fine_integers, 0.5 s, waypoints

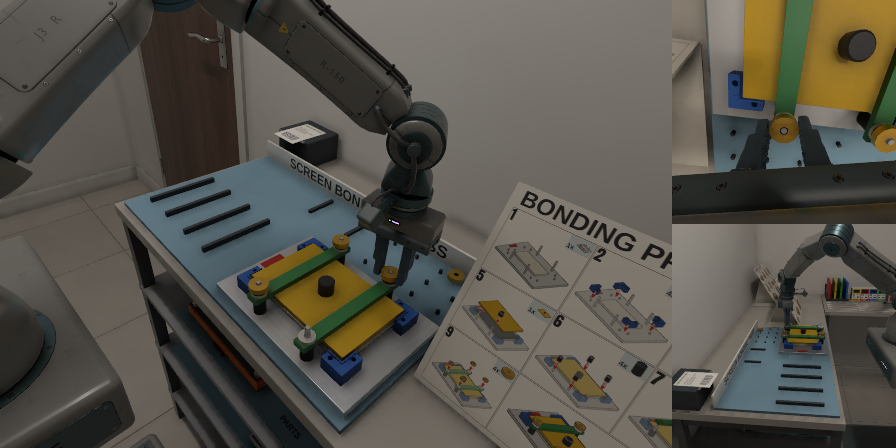R 544 -207 905, 0 0 -100, -18 98 0, 29. Base. Camera 121 -455 1323, 62 54 -58, 69 -72 7
54406,-20743,90494,2778,-31289,-11,2879,0,0,0

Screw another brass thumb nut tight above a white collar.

54511,-20728,90375,-13701,-28293,-48,2403,6,-1,-2
